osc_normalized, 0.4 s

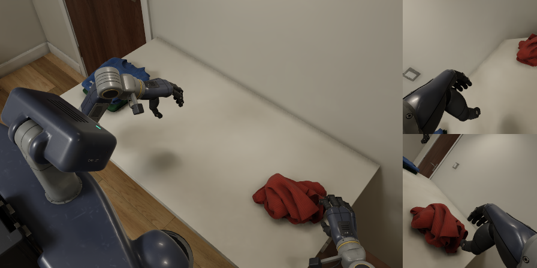R 576 -344 915, 44 47 -77, 53 56 64, 49, tips 15 15 124, 21 79 125, 4 79 125, -13 80 122, -27 82 109. L 455 189 1063, 25 -7 -97, -93 25 -26, 58, tips 15 -11 124, 21 -83 125, 4 -83 125, -13 -83 122, -27 -86 109. Base. Camera -44 -444 1897, 46 45 -77, 70 -71 0

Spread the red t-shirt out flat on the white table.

[0.028, 0.043, -0.206, 0.128, -0.104, 0.203, -0.03, 0.000, 0.000, 0.000, 0.000, 0.000, 0.000, 0.000, 0.000, 0.000, 0.000, 0.000, 0.000, 0.000, 0.000, 0.000, 0.002, 0.000, -0.001, 0.000, 0.000, 0.000, -0.20, 0.000, 0.000, 0.000, 0.000, 0.000, 0.000, 0.000, 0.000, 0.000, 0.000, 0.000, 0.000, 0.000, 0.000, 0.000, 0.000, 0.000, 0.000]
